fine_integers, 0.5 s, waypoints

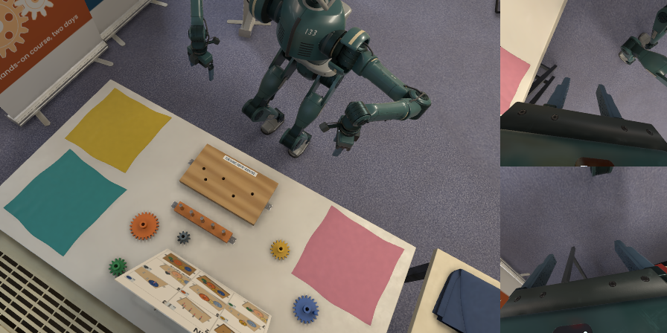R 395 -284 816, 0 0 -100, 0 100 0, 110. L 383 413 953, 0 -1 -100, -85 -52 0, 50. Base. Camera 1053 511 1955, -35 -25 -90, -66 74 6
39517,-28439,81600,-1,31415,11,11000,38259,41329,95309,27349,-15342,115,4999,0,0,0

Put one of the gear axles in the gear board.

39515,-28431,81606,-2,31415,10,11000,38116,42674,95540,27951,-14373,190,4999,0,0,0
